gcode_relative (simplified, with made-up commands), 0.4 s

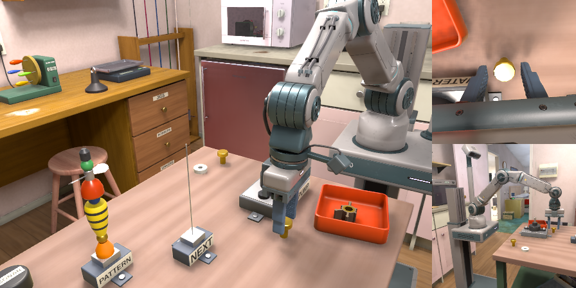R 679 -74 997, 1 0 -100, 100 -1 1, 45. Base. Camera 1187 113 1395, -76 -50 -41, -54 84 -3

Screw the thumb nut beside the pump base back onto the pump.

G91 G1 X0.1 Y0.0 Z-0.4 A0.0 B0.0 C0.0 S5.3
